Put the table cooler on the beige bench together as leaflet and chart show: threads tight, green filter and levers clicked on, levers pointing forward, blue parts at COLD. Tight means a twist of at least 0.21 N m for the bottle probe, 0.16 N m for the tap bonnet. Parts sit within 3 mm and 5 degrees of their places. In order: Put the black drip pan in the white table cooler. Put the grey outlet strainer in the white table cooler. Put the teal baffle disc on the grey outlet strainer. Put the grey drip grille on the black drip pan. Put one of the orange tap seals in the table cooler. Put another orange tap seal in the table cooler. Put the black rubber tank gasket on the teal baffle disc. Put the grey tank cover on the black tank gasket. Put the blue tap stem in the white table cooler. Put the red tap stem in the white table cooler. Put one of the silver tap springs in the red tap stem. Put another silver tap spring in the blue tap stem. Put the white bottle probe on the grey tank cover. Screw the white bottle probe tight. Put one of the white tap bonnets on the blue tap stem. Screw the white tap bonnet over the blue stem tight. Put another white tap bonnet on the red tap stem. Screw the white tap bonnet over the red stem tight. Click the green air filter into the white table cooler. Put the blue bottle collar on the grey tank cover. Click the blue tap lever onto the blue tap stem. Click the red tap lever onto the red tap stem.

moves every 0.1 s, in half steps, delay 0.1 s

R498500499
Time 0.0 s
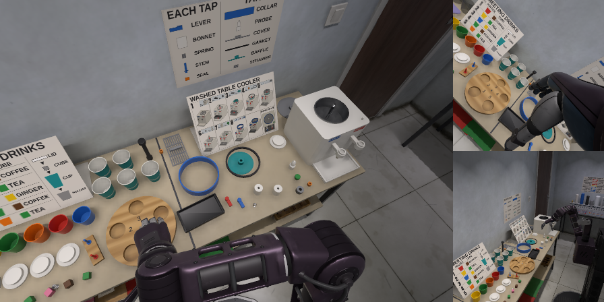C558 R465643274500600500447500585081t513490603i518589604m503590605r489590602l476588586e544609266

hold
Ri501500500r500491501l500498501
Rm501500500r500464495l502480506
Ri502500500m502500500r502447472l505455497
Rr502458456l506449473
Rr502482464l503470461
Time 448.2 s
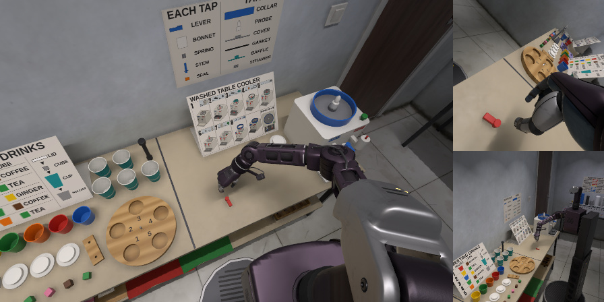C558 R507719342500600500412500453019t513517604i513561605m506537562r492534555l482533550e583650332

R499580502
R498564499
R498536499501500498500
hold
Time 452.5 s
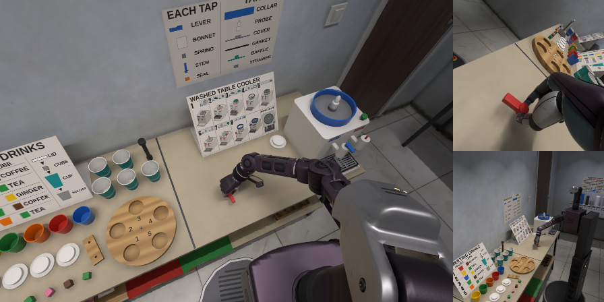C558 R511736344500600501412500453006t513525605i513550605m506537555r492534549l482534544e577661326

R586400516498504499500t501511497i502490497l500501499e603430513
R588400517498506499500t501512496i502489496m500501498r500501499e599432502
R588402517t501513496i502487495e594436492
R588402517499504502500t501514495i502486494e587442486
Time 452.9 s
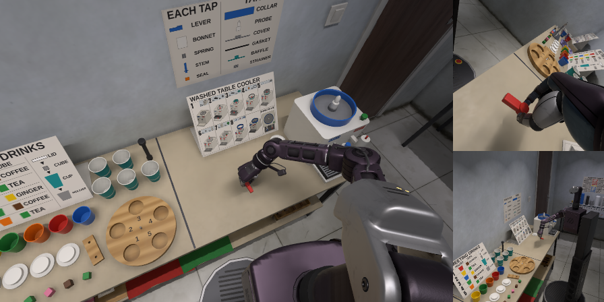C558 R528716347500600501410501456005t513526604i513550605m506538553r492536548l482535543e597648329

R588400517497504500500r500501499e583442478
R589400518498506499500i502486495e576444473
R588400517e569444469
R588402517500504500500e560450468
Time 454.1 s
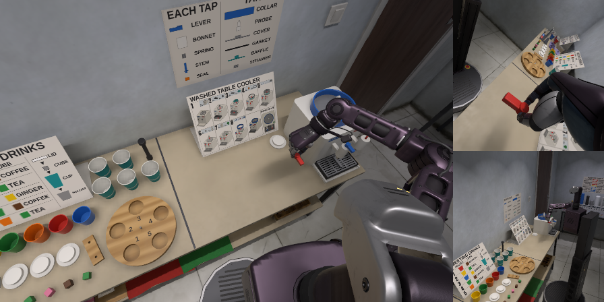C558 R565676355500600500407500462006t513526604i513550605m506538553r492537547l482535543e627625317

Rl500499501 B502492500
B504484500
B506476500
B507469499
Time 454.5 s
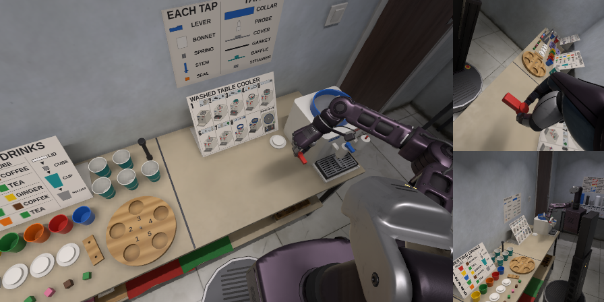C558 R569676356500600500408500462006t513525604i513550605m506537554r492536548l481534544e631625318

B509462499
B511456499
B512451499
B512447499
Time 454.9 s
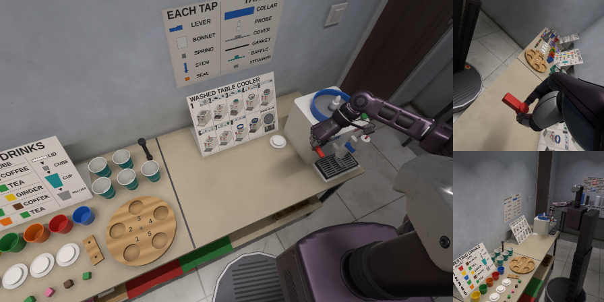C558 R586676363500600500407500462006t513525604i513550605m506537554r492536548l481534544e647625324

B513444499
B514443499
B514442499
B513444499
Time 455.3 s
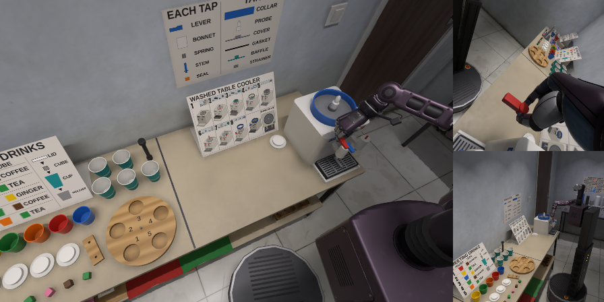C558 R611676373500600500407500463006t513525604i513550605m506537554r492536548l481534544e670625333

B513447499
B512450499
B511455499
B510461499
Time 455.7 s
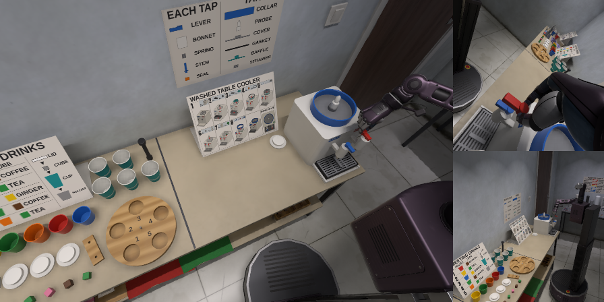C558 R633676382500600500407500463006t513525604i513550605m506537554r492536548l481534544e693625342

B508467500
B506473500
B504482500
B503490500
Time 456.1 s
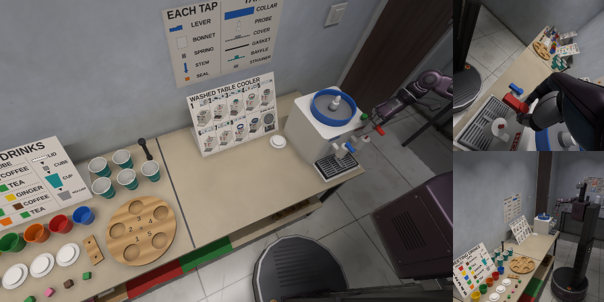C558 R647676387500600500407500463006t513525604i513550605m506537554r492536548l481534544e707625348

hold
hold
hold
hold
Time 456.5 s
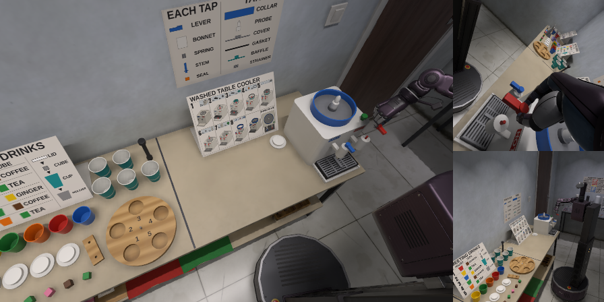C558 R647676387500600500407500463006t513525604i513550605m506537554r492536548l481534544e710625349

hold
hold
hold
hold
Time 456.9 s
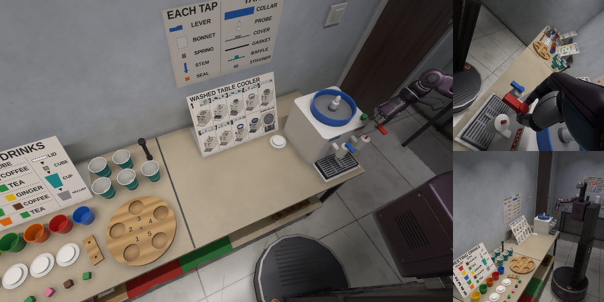C558 R648676387500600500407500463006t513525604i513550605m506537554r492536548l481534544e710625349

R498532506
R499564512499500502500
R500570510
R499554504t500508498i501493498m500500501l501500500
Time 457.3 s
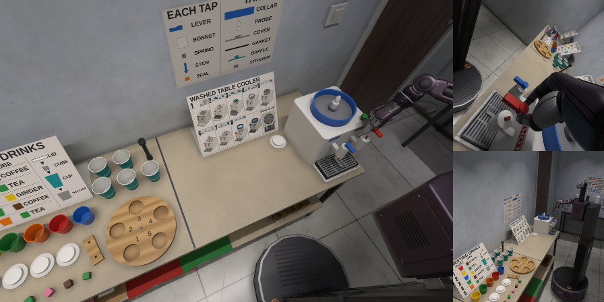C558 R648684389499600499407499463006t513525604i513550605m506537554r492536548l481534544e709628350

R497528500500500500500t500507498i501494498
R497508498
hold
hold
hold
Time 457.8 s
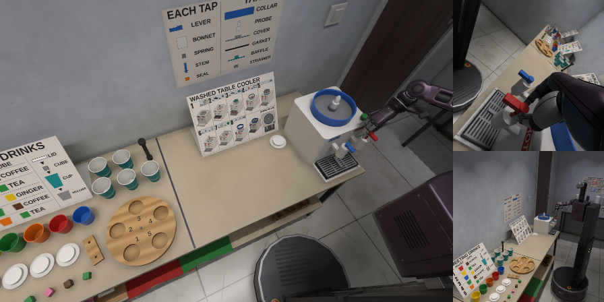C558 R648689389499600499407499463006t513526604i513551605m506537554r492536548l482534544e707631350

hold
hold
R498498499
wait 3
R498504499
R498510499499500502500
R498514499
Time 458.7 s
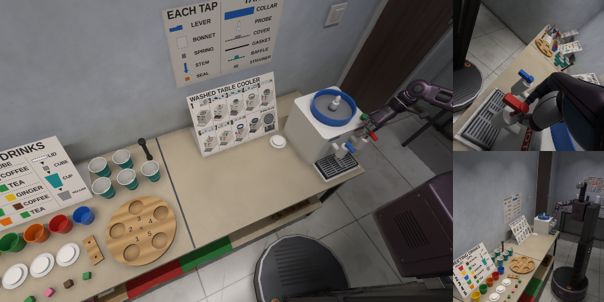C558 R648689390499600499407499463006t513526604i513551605m506537554r492536548l482534544e707631350

R498512499
R498512499
R497512498
R497510498
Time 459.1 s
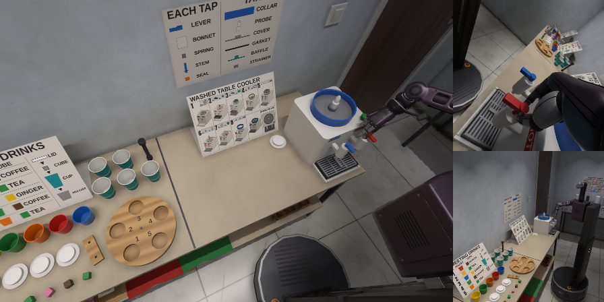C558 R648692390498600498407498463006t513526604i513551605m506537554r492536548l482534544e707633350

R498508499
R498508499
R497506498
R497506498
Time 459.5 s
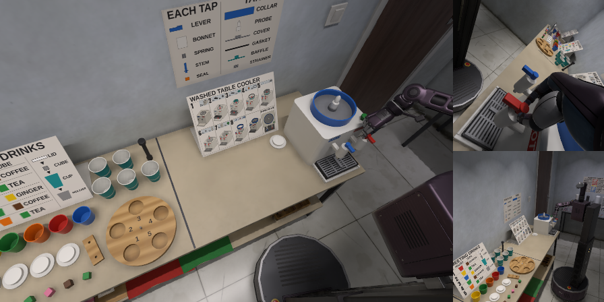C558 R648694390498600498407498463006t513526604i513551605m506537555r492536548l482534544e706634351

R500506497
R500508497
R498508499
Rt501506499i501492498
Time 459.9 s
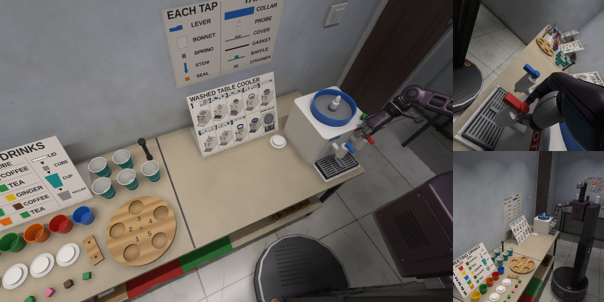C558 R648696390498600498407498463005t513526604i513551605m506537555r492536548l482534544e706635350

R498504499t501508498i501491497
Rt502510498i502490497m500501499l500501499
Rt502512497i502489497r499501499
Rt502513496i502488496
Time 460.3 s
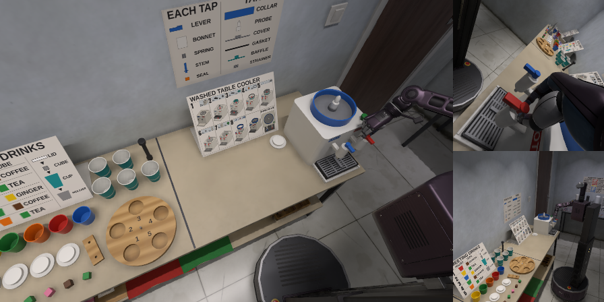C558 R648696390498600498407498463005t513526604i513550605m506537554r492536548l482534544e706635351

Rt502514496i502486495m500500499
R500500497
R500498497
R498498499
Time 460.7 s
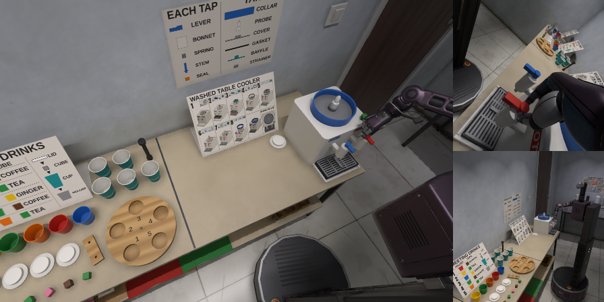C558 R648696390498600498407498463004t513527604i513550605m506538553r491536547l482535543e706635351

R498496499
R498494499t501511497i502488496
Rt500507498i501493498
Rt500505498i501494498
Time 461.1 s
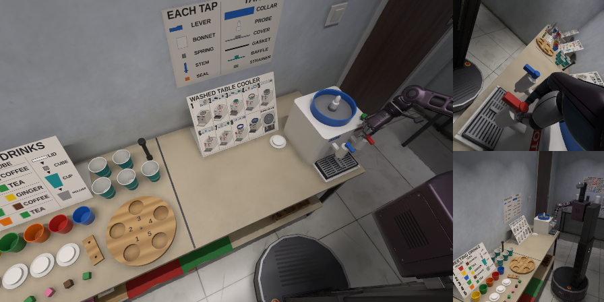C558 R648695390498600498407498463005t513526604i513550605m506538553r491536547l482535543e706635350

Rm499500501r500499501l500499501
hold
Rt501508498i501492498
Rt501510497i502490497
